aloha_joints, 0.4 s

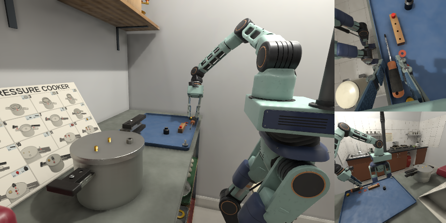R joints 82 61 40 90 -18 64 -129, 345 -306 867, 0 50 -86, 100 0 0, 31. Torso joints 401. Base. Camera 235 719 1124, 25 -94 -23, -97 -26 2
[1.426, 1.066, 0.701, 1.571, -0.315, 1.113, -2.260, 0.22, 0.401, 0.000, 0.000, 0.000]

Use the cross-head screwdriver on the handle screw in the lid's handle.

[1.415, 1.101, 0.684, 1.560, -0.328, 1.087, -2.264, 0.22, 0.401, 0.000, 0.000, 0.000]
